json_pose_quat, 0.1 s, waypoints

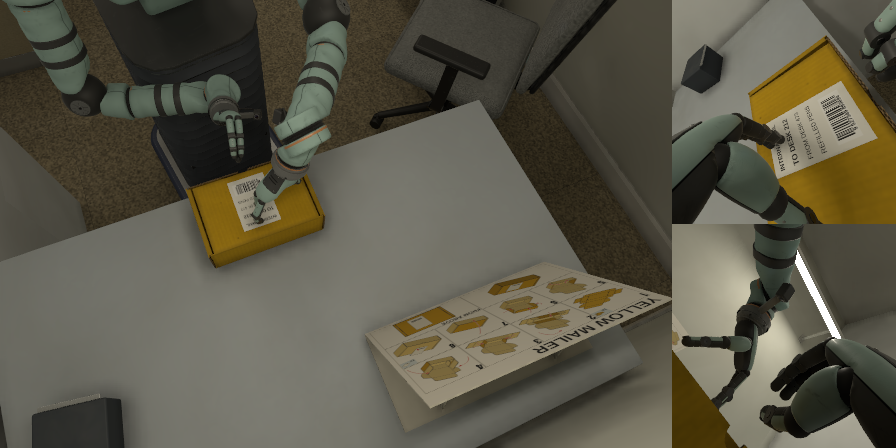R 451 -61 915, 92 -34 -19, 22 4 97, 16, tips 13 25 104, 17 53 105, 4 54 105. L 568 -36 902, -4 23 -97, -18 96 23, 81, tips 12 10 103, 18 -88 105, 3 -95 105. Base. Camera 941 -193 1760, -29 24 -93, 52 85 6
{"right": {"position": [0.451, -0.061, 0.915], "rotation": [0.542, 0.607, 0.477, 0.331], "gripper": 0.016, "thumb": [0.013, 0.025, 0.104], "index": [0.017, 0.053, 0.105], "middle": [0.004, 0.054, 0.105]}, "left": {"position": [0.568, -0.036, 0.902], "rotation": [0.011, 0.094, -0.989, -0.116], "gripper": 0.081, "thumb": [0.012, 0.010, 0.103], "index": [0.018, -0.088, 0.105], "middle": [0.003, -0.095, 0.105]}, "base": [0.000, 0.000, 0.000]}

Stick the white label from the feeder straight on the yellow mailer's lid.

{"right": {"position": [0.449, -0.060, 0.915], "gripper": 0.017}, "left": {"position": [0.532, -0.030, 0.906], "rotation": [0.013, 0.098, -0.988, -0.120], "thumb": [0.012, 0.010, 0.104], "index": [0.018, -0.088, 0.104], "middle": [0.003, -0.090, 0.106]}, "base": [-0.001, -0.001, 0.001]}
